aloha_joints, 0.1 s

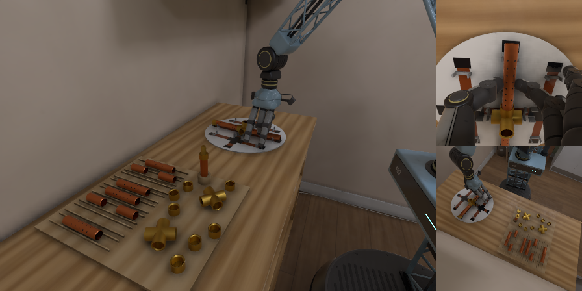R joints 27 26 -2 114 4 41 -107, 573 -272 34, 0 3 -100, 25 97 3, 16, tips 0 -21 176, 30 98 175, 0 19 178, -30 99 175. Torso joints 326. Base. Camera 498 631 437, 25 -85 -47, -96 -29 1
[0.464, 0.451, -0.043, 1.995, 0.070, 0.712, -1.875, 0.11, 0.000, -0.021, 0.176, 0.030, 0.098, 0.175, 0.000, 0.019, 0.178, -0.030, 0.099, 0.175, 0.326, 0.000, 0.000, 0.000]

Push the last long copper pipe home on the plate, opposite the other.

[0.464, 0.451, -0.043, 1.994, 0.070, 0.712, -1.876, 0.11, 0.000, -0.022, 0.176, 0.030, 0.098, 0.175, 0.000, 0.020, 0.178, -0.030, 0.098, 0.175, 0.326, 0.000, 0.000, 0.000]
